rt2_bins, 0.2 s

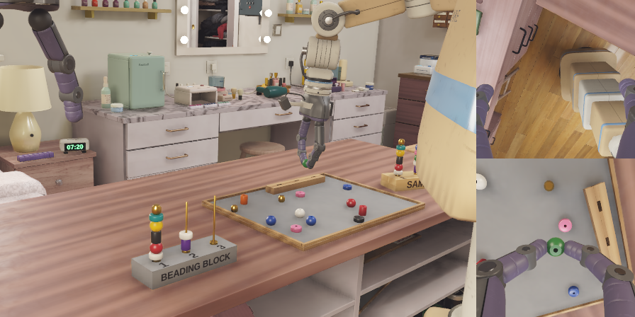R 376 -516 98, 6 4 -100, 64 -77 1, 14, tips 0 -16 145, 0 15 146. L 454 280 308, 0 0 -100, 0 -100 0, 126, tips 0 75 146, 0 -74 147. Base. Camera 95 687 410, 34 -91 -25, -93 -36 4

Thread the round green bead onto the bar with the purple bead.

0 136 163 136 128 129 154 255 128 128 128 128 128 128 128 128 128 128 128 128 0 128 128 128 128 128 128 128 128 128
